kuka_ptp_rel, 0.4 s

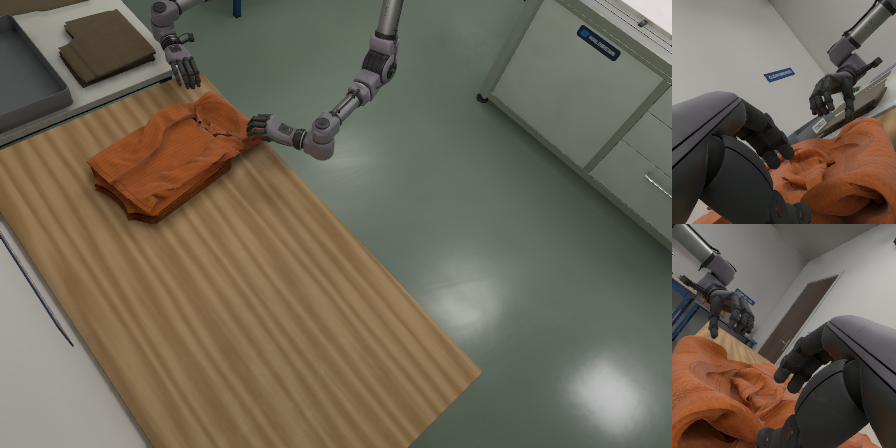R joints 15 15 69 97 -74 -93, 513 -148 87, 24 67 -71, 25 66 71, 43, tips 15 18 124, 23 76 125, 5 75 126, -13 76 122, -34 76 109. L joints 13 14 73 97 -74 -91, 504 141 89, 25 -66 -71, -24 66 -71, 42, tips 15 -19 124, 23 -75 125, 5 -75 125, -13 -76 122, -34 -76 109. Torso joints 559. Base. Camera 1352 894 1362, -50 -24 -84, -63 76 16

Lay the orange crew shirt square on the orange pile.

R: PTP_REL {A1 1.83, A2 -1.42, A3 -6.70, A4 -0.13, A5 -0.41, A6 -5.10}
R: GRIP(42.0)
L: PTP_REL {A1 1.51, A2 -1.45, A3 -6.08, A4 -0.15, A5 -0.34, A6 -4.80}
L: GRIP(41.4)
